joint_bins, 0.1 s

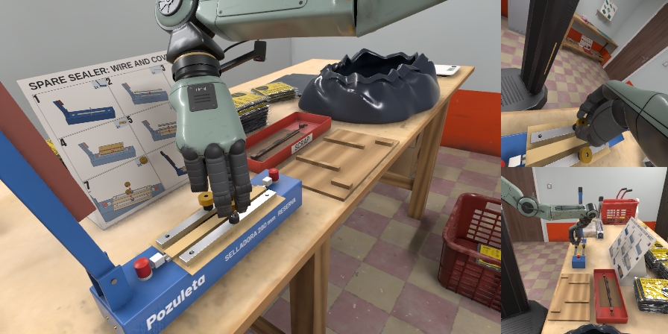R joints -80 40 48 31 -109 -120, 92 551 112, 0 0 -100, -91 -42 0, 14, tips 20 39 149, 31 72 150, 7 72 150, -13 51 67. Torso joints 759. Base. Camera -239 406 352, 83 28 -48, 27 -96 -9

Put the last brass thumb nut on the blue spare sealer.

128 129 125 128 130 127 0 128 128 128 128 128 128 128 128 128 128 128 128 128 128 128 128
